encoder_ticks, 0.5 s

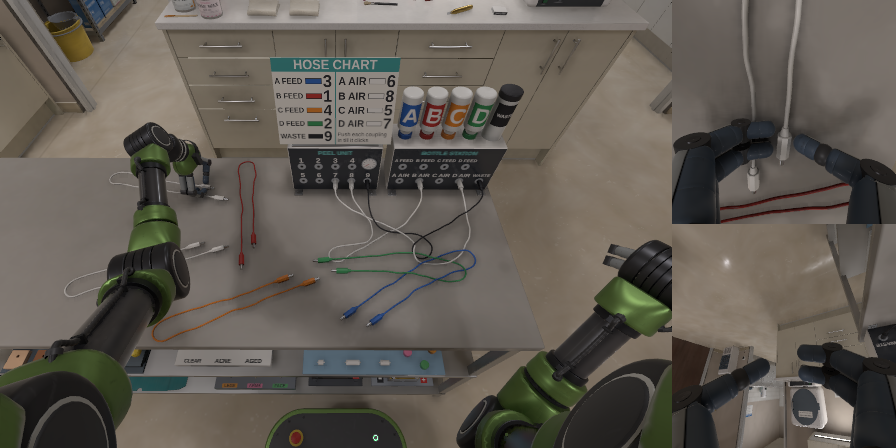R joints 46 3 135 -26 -83 -106, 412 -584 1010, 61 -32 -72, 41 91 -6, 27, tips 0 -23 130, 12 21 131, -12 21 130. L joints 19 43 54 26 -66 147, 745 385 851, -2 -10 -100, 98 -21 0, 18, tips 0 18 129, 12 -17 131, -12 -17 131. Torso joints 570. Base. Head 0 54. Camera 107 0 1566, 58 0 -82, 0 -100 0
2568,2083,3579,1754,1102,839,27,0,-23,130,12,21,131,-12,21,130,2260,2542,2666,2343,1299,3722,18,0,18,129,12,-17,131,-12,-17,131,570,0,0,2048,2047,2668

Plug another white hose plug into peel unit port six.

2566,2083,3579,1753,1102,840,27,0,-22,130,12,22,131,-12,22,131,2260,2545,2653,2345,1308,3717,0,0,14,129,12,-8,131,-12,-13,130,570,0,0,2048,2049,2668
